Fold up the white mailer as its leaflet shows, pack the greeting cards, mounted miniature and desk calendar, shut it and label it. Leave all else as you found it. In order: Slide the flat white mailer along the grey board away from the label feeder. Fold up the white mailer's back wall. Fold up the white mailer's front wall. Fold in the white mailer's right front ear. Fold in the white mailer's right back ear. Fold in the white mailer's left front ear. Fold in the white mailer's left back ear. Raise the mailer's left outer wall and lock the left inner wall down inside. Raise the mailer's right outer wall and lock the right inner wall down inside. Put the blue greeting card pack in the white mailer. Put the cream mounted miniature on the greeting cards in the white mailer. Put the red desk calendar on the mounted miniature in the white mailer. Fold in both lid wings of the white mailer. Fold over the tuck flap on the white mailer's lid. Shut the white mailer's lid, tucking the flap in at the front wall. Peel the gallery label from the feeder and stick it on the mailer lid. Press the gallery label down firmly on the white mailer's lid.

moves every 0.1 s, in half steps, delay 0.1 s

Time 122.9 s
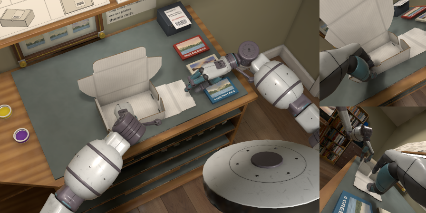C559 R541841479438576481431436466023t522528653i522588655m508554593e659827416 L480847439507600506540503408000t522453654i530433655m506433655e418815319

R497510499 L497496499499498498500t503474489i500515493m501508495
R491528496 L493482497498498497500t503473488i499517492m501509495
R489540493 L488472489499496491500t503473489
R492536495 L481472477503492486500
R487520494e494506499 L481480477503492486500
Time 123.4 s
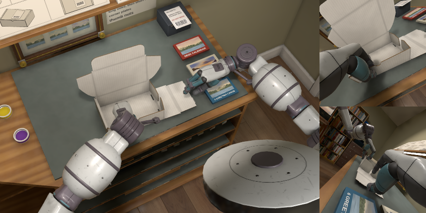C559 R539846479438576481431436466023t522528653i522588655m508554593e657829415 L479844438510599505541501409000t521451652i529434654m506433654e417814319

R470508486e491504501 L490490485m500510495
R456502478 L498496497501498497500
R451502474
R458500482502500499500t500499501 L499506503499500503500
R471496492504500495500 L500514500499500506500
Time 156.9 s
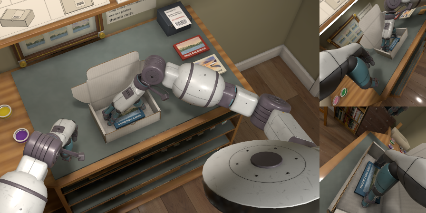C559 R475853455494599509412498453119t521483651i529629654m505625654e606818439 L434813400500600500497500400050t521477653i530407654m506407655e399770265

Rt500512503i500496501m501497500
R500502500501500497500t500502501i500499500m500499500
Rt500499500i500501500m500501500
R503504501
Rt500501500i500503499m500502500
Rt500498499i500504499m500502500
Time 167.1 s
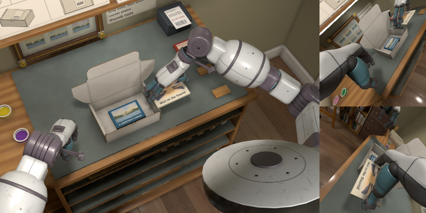C559 R512830467495599509412500453119t521477647i531635652m506633654e638807442 L433813400500600500497500400050t521477653i530407654m506407655e399770265

R396502455e415510511
R395506458t500508502i499485505
R397510468
R400520476
R419536485
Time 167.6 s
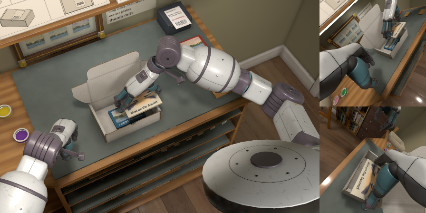C559 R485831457495600509412500453119t521477647i531635652m506633654e615809444 L433813400500600500497500400050t521477653i530407654m506407655e399770265

R444548490
R475562497
R493570500
R501564502
R502552499
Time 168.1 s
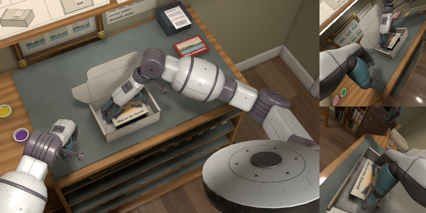C559 R475845455495600509412500453119t521477647i531635652m506633654e604815441 L434813400500600500497500400050t521477653i530407654m506407655e399770265

R500534500
R502524499
R501510502
hold
hold
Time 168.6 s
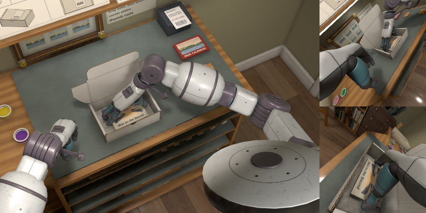C559 R475852455494599509412499453119t521477647i530635652m506633654e605818439 L434813400500600500497500400050t521477653i530407654m506407655e399770265

R500506500
R500500500500500500500
hold
hold
hold
Rt500507502i499487504m500495501
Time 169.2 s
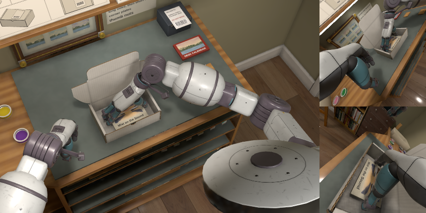C559 R475851455494599508412498453119t522477647i530635652m506632654e606818439 L434813400500600500497500400050t521477653i530407654m506407655e399770265

R500504500502500499500t500503501i500495502m500498500
Rt499500500i500501500m500501500
R501506502502500496500t499500500
Rt500500499i500501499m500501499
Rt500499499i500501499m500501499
Rt499498498i500502498m500503498
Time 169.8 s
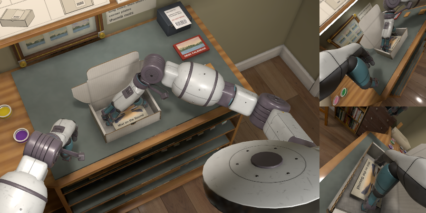C559 R475852455495599509412499453119t522475646i530636651m506634653e605818439 L434813400500600500497500400050t521477653i530407654m506407655e399770265

Rt500495496i500508495m500507496
Rt502492494i500513490m500511493
Rt497493495i500514487m500511492
R500500500500500500500t499496498i500511490
Rt499499500i500502498
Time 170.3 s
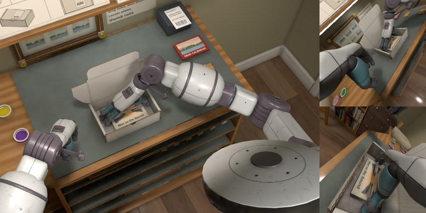C559 R475852456495599509412500453119t520467640i530650640m506647644e605818439 L434813400500600500497500400050t521477653i530407654m506407655e399770265

Rt502501500i500498502m500500499
Rt501502501i500496503
hold
hold
R500496500
R500468500
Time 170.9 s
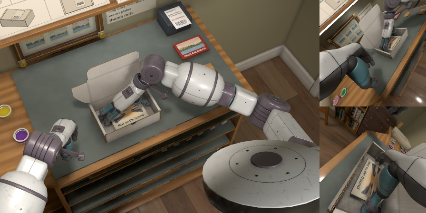C559 R475852455495599509412500453119t522468641i530647642m506647643e605818439 L434813400500600500497500400050t521477653i530407654m506407655e399770265

R503434501
R520414502
R539418501
R565434509
R584448517
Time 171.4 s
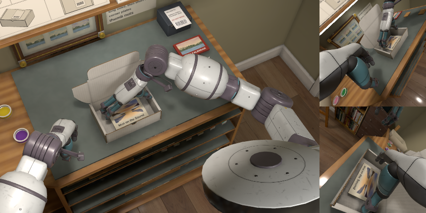C559 R479837456495599509412500453119t521469642i530647642m506647643e608813442 L433813400500600500497500400050t521477653i530407654m506407655e399770265

R597468526
R602484537
R604496545
R604500548e590480493
R602502549
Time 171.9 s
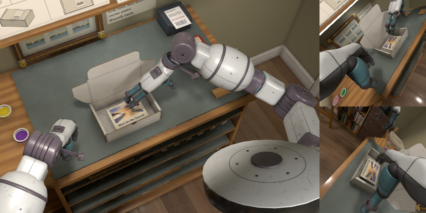C559 R505829464494599509412500453119t521469642i530647642m506647643e633808442 L434813400500600500497500400050t521477653i530407654m506407655e399770264

R602500549
R602502549
R600502550
R587502559502500499500
R572506568503500501500
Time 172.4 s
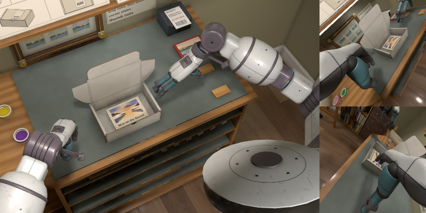C559 R528829476494599509412499453119t521469642i530647642m506647643e649804439 L434813400500600500497500400050t521477653i530407654m506407655e399770264

R546506584506500501500
R525510600508502502500
R509510608509502504500
R506512610510500505500e466488521
R507510612512500504500
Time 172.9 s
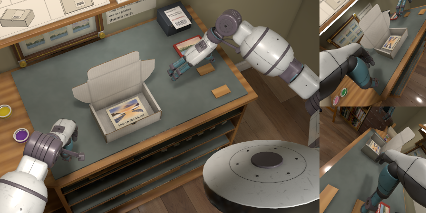C559 R540831498492599514412499453119t521469642i530647642m506647643e651802440 L434813400500600500497500400050t521477653i530407654m506407655e399770264

R509510611513500506500
R507510609513502506500
R506512610512502504500
R505510613512502504500
R505510608512500504500
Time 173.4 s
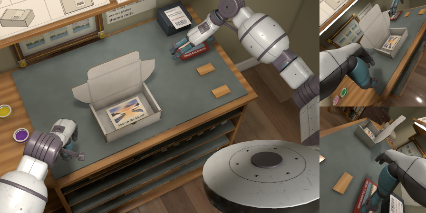C559 R542834526487597522411499454119t521469642i530647642m506647643e639799446 L434813400500600500497500400050t521477653i530407654m506407655e399770265

R502508574511500502500
R500504533
hold
hold
hold
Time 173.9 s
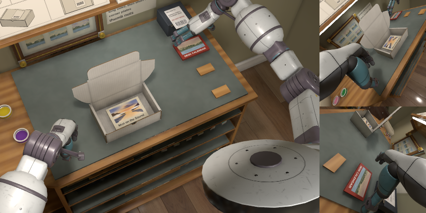C559 R543836542485595528412500453119t521469642i530647642m506647643e630795449 L434813400500600500497500400050t521477653i530407654m506407655e399770265

R500500500
R498510501494500499500
R496536505483500492500
R492560505474500486500
R489566505473500484500
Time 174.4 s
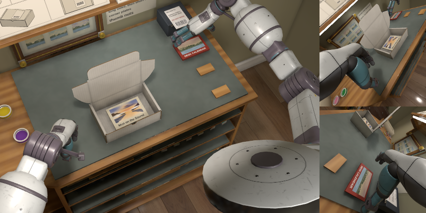C559 R543839542487596524411499454119t521469642i530647642m506647643e626795450 L434813400500600500497500400050t521477653i530407654m506407655e399770265

R492560503480500487500
R497552502
R500540500498502497500
R502522499
R501506502500500500500
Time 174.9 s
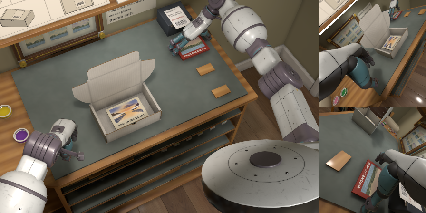C559 R541854542495599509411500454119t521469642i530647642m506647643e610792453 L434813400500600500497500400050t521477653i530407654m506407655e399770265

hold
hold
R499500498
hold
hold
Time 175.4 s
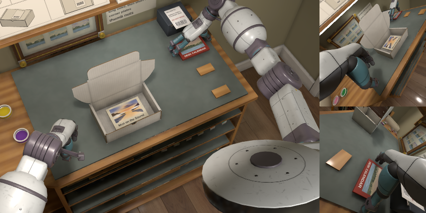C559 R541854542495599509411500454119t521469642i530647642m506647643e609792453 L433813400500600500497500400050t521477653i530407654m506407655e399770265

Rt500502501i500497503m500498502
Rt500506503i500493505m500495505
Rt500509505i500490506m500491506
Rt500510507i500489507m500489507
Ri500489507m500489507
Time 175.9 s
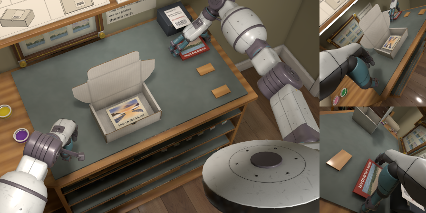C559 R542854542495599509411500454119t521474644i530641647m506642648e609792453 L433813400500600500497500400050t521477653i530407654m506407655e399770265

Ri500495503m500496503
Ri500498500m500495502
Rt500508503i500495502m500499500
Rt500513504i500493503m500497500
Rt500517505i500490504m500496501
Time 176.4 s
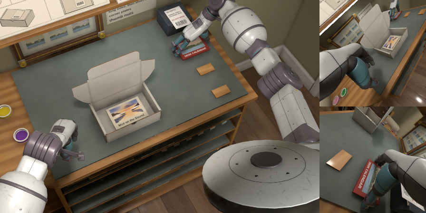C559 R542854542495599509411500454119t521479649i530635651m506633653e609792453 L434813400500600500497500400050t521477653i530407654m506407655e399770265

Rt500517505i500488504m500495501
hold
hold
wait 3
R501494497
R502472492e529496501
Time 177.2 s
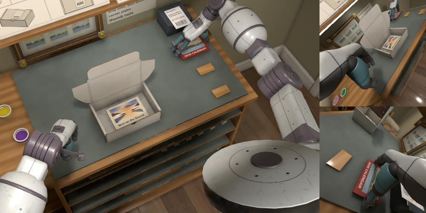C559 R542854542495599509411499454119t521480650i530634652m506633654e610792453 L434813400500600500497500400050t521477653i530407654m506407655e399770265

R507450481
R511434465
R514436444
R514438432
R515440427
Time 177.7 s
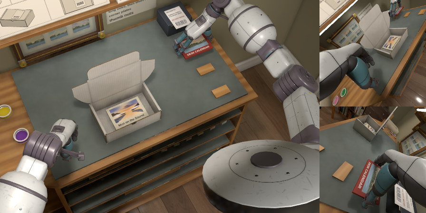C559 R544841533495599510411500454119t521480650i530634652m506633654e623794451 L434813400500600500497500400050t521477653i530407654m506407655e399770264

R516438424
R514446432
R509468461
R501492487
hold
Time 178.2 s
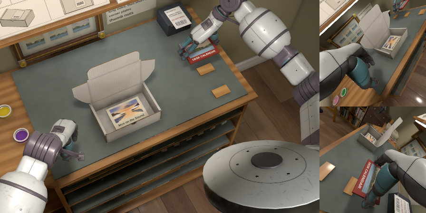C559 R547829519495599510411500454119t521480650i530634652m506633654e640796446 L434813400500600500497500400050t521477653i530407654m506407655e399770264

hold
hold
R492498458e526504488
R483498414
R479500388
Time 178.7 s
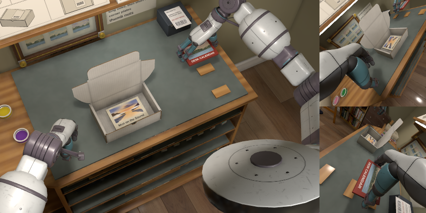C559 R545829511495599509411500454119t521480650i530634652m506633654e644797444 L433813400500600500497500400050t521477653i530407654m506407655e399770265

R479500388t501516504i499489503
R478500391
R475500393498498501500
R464502402
R446500416
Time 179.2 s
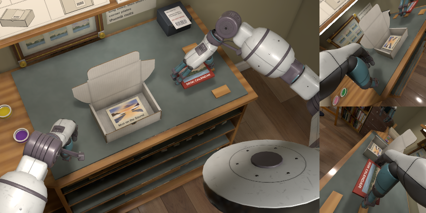C559 R538829484495599510412500453119t522481649i530634652m506633654e654803438 L434813400500600500497500400050t521477653i530407654m506407655e399770265

R424500432e463514509
R408500445
R401500452
R399500453
R400498454
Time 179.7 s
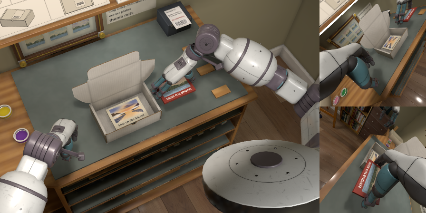C559 R516829469495599509412500453119t522481649i530634652m506633654e639807441 L433813400500600500497500400050t521477653i530407654m506407655e399770265

R400500454
R400500454
R398502455
R398506463
R399518472
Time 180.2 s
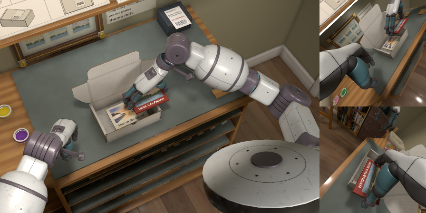C559 R490830458495600508412500453119t522481649i530634652m506633654e616811443 L434813400500600500497500400050t521477653i530407654m506407655e399770265

R414528484
R431540489
R462554496e475516490
R485564498
R500558500
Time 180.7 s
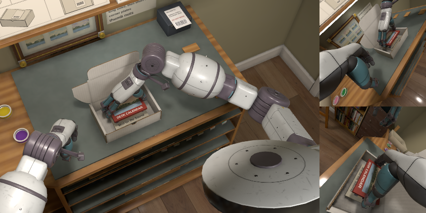C559 R475841456495600509412500453119t522481649i530634652m506633654e604814442 L433813400500600500497500400050t521477653i530407654m506407655e399770265

R503548501
R503532501
R502524499
R500510500
hold
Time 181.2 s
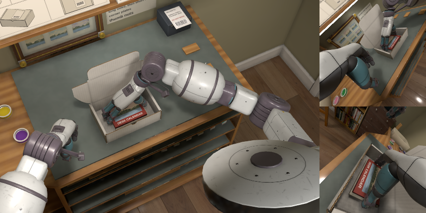C559 R475849456495599509412500453119t521480649i530634652m506632654e605818439 L434813400500600500497500400050t521477653i530407654m506407655e399770265

hold
hold
R500502500500500500500t500511504i500492503m500496501
Rt500504501i500497501m500499500
Rt500500499i500500499m500501500
Rt500500499i500500499
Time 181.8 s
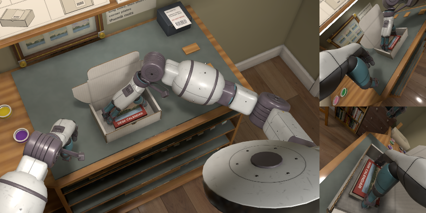C559 R475849455495599509412500453119t521479649i530634651m506633653e605818439 L434813400500600500497500400050t521477653i530407654m506407655e399770265

Rt500500499i500501499m500501499
Rt500499500i500501500m500501499
Rt500497499i500504499m500503498
Rt499494496i500506496m500507495
Rt499494496i500507495m500509494
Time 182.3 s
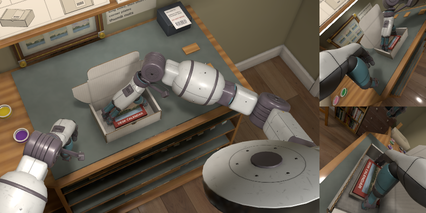C559 R475849456495599509412500453119t521477647i530637650m506636652e605818439 L434813400500600500497500400050t521477653i530407654m506407655e399770265

Rt500497497i500505496
Rm500503498
R500498500t501501500
hold
hold
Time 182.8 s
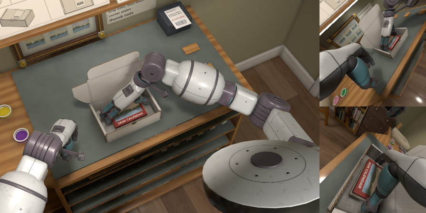C559 R475849456495599509412500453119t521473644i530643645m506643646e605818439 L434813400500600500497500400050t521477653i530407654m506407655e399770265

R501494502
R501478502
R500458500
R499446498
R500450500
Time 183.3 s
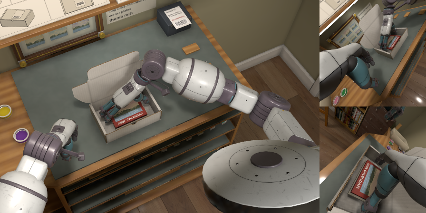C559 R475845456495599509412500453119t521473644i530643645m506643646e605816440 L434813400500600500497500400050t521477653i530407654m506407655e399770265

R500468500
hold
hold
hold
R538478504t500501501i500498501m500498501
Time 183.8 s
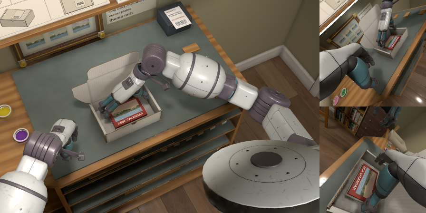C559 R475838456495599509412500453119t521473644i530643645m506643646e604813442 L434813400500600500497500400050t521477653i530407654m506407655e399770265

R578456507t500505503i500494504m500495504
R601440514t500508505i500491506m500492506
R600442515497502502500t500511506i500489506m500490506 L504498502501502502500
R593438527493508507500i500489506m500489505 L497496514507516503500
R586438535488514510500t500507503i500489503m500489502e591480497 L492494524511530502500
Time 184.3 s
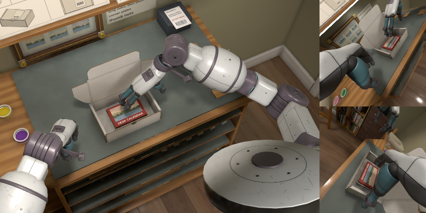C559 R495826458493599509411498454119t521482650i530633652m506634653e619810443 L434813401499600501495501400050t521477653i530407654m506407655e399770265

R584436544485518514500t500507503i500490502m500489501 L489492531512536504500
R585434548484520515500t500508502i500492501m500489500 L489492531515538505500
R583436549483520518500t500508501i500492500m500489500 L492492531516538506500
R575438547485516517500t500507500i500491500m500489500 L489492531516538506500
R557452542492506517500t500507500i500490500m500489500 L489492531515538505500
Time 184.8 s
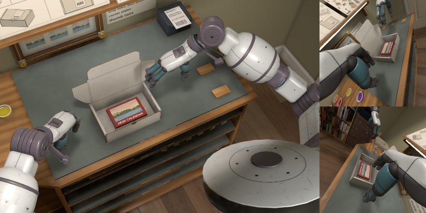C559 R516809469480598498407480470102t521494653i530617655m506616654e641806441 L431811409497599514463512408050t521477653i530407654m506407655e399772267

R534466538500494514500t500509500i500490500m500489500 L487492532515538505500
R511484533509480514500t500510500i500489500m500489500 L487494532515538505500
R495492529515472512500t500511500i500489500m499489500 L489494531513538506500
R488498526517468513500t500511500i500489500m499490500 L487492532513538506500
R488498526517466513500t500511500i500495500m500495500 L488490534515538505500
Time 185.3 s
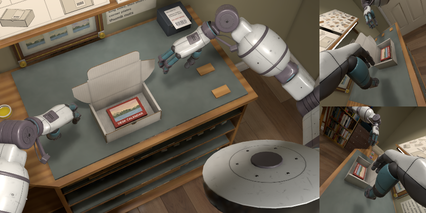C559 R521803478468595499415471457070t521508653i530600655m506598655e645806440 L429809417500596527434520428050t521477653i530407654m506407655e399778274

R491500527517466513500t500511500i500495500m500497500 L490492533515538505500
R489500528519466512500t500502500i500498500 L489492531516538506500e503524550
R489498528519466512500t501510499i500490499m500495499 L487492532516538506500e504522554
R488496526519468512500t500501500i500499500m500499500 L487492532513538506500e504522559
R488498526517468513500t500504500 L488494534513538506500e506524565
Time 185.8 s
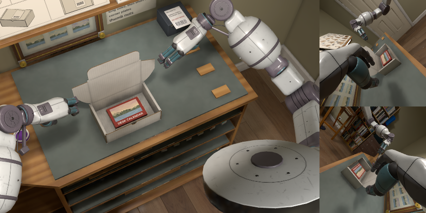C559 R518802485457590503435471429049t522521653i530590654m506592654e635805443 L426806426507592539413525457050t521477653i530407654m506407655e400785286

R489498528517468513500 L488492534514538508500e507520567
R489498528519466512500i500501500m500501500 L488492534514538508500e510516567
R489498528519466512500 L487492532513538506500e510510572
R489498528519468512500 L485492533513538506500e511506573
R490500530519468512500 L485494533513538506500e511502573
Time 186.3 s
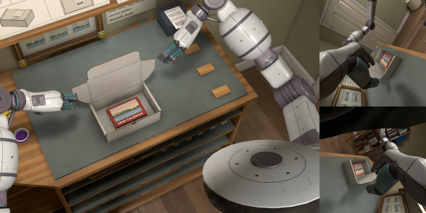C559 R514801492445584502463478410050t521523653i530593654m506593654e625803447 L423804434517587547403523492050t521477653i530407654m506407655e402790304

R490498530519468512500 L488494534513536506500e514498574
R491498527516470511500 L488492534514536508500e515492576
R494498516511480507500 L486492535514538508500e516488577
L486494535514538508500e517484579
L489492535513536506500e519478578
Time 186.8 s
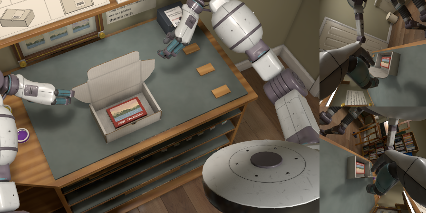C559 R512801498438578499486488402050t521523653i530593654m506593654e615797450 L420802443530581550406517528050t521477653i530407654m506407655e406789323

L490490533513534506500
L494496520508522505500
L496500509
L497500499499500503500
hold
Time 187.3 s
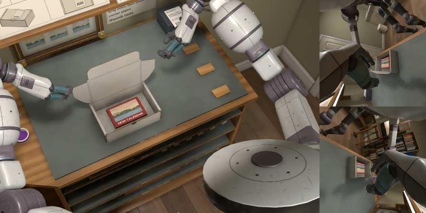C559 R512801498438578500486489402050t521523653i530593654m506593654e615797450 L419801449538578549413512548050t521477653i530407654m506407655e410785337

hold
L501500502
L500500504
L500500504
L499500503
